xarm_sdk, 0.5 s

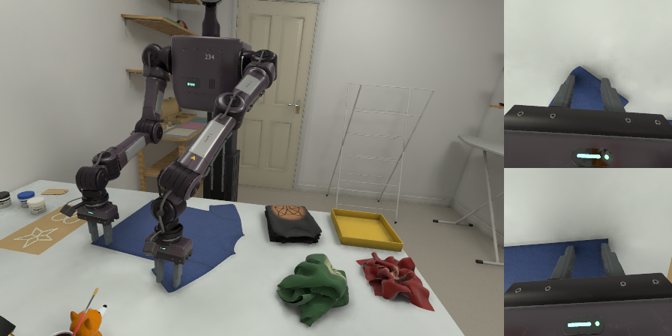R 533 -156 23, 0 0 -100, 0 -100 0, 40. L 615 133 22, 9 0 -100, 0 -100 0, 40. Base. Camera 1092 452 548, -91 -22 -34, -26 96 7
right.set_servo_cartesian([533.2, -156.0, 22.5, -180.0, 0.1, 0.2])
right.set_gripper_position(312)
left.set_servo_cartesian([615.3, 133.4, 22.4, -179.8, -5.2, 0.0])
left.set_gripper_position(306)
base.move(0.0, 0.0, 0.0)

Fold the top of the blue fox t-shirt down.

right.set_servo_cartesian([533.7, -155.9, 15.4, -180.0, 0.0, 0.2])
left.set_servo_cartesian([612.5, 133.0, 13.6, -179.7, -5.0, -0.1])
base.move(-0.1, 0.1, 0.0)
